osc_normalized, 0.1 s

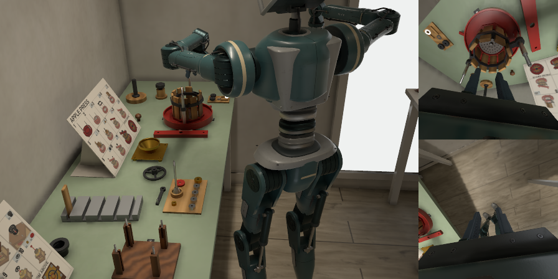R 422 -378 330, 0 -1 -100, -59 -81 1, 34. L 647 140 257, 36 12 -92, -33 94 -1, 34. Base. Camera -1088 759 973, 80 -32 -51, -39 -92 -4

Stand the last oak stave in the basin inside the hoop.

[0.000, 0.000, 0.000, 0.000, 0.000, 0.000, 0.38, -0.067, 0.096, 0.021, -0.011, 0.027, 0.188, 0.38, 0.000, 0.000, 0.000]
